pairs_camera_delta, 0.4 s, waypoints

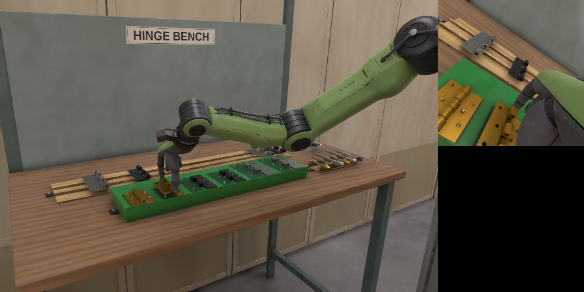R -134 95 920, -6 96 28, -51 -28 81, 45, tips 15 7 124, 15 89 126, 6 45 62, -11 44 55. Base. Camera 431, 2 -96 -29

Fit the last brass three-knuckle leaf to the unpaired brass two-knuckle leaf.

position x=+1 y=+3 z=+1 rotation rx=+0.0 ry=-0.4 rz=-0.6 grip=-15 thumb thumb_x=+1 thumb_y=+30 thumb_z=-4 index index_x=+3 index_y=-28 index_z=-2 middle middle_x=+0 middle_y=+0 middle_z=+0 ring ring_x=+0 ring_y=+0 ring_z=+0 | base forward=+0 left=+0 turn_left=+0.0
